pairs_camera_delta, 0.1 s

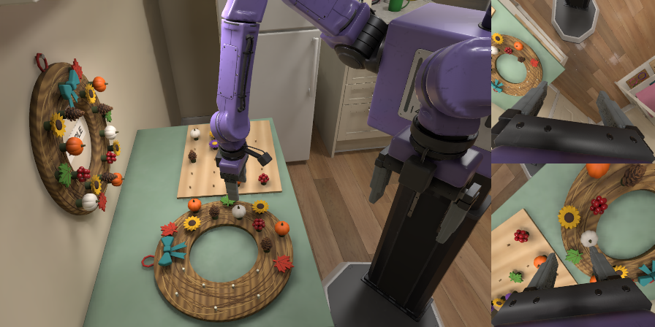R -23 65 909, 6 74 67, -28 66 -70, 61. L 242 70 486, 4 76 64, 67 45 -59, 94. Base. Camera 738, -5 -77 -64

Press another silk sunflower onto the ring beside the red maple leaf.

R: position x=-22 y=-40 z=+50 grip=-1 | L: position x=+0 y=+0 z=+0 rotation rx=-0.1 ry=+0.0 rz=+0.0 | base forward=+0 left=+0 turn_left=+0.0
